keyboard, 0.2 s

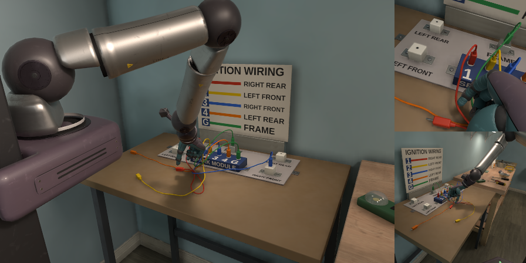R -73 449 985, -37 91 18, 60 8 80, 26, tips 15 18 125, 15 76 126, 6 43 74, -10 40 66, -22 39 60. Base. Camera 503, -2 33 94, 100 5 0

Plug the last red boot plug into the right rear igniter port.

-
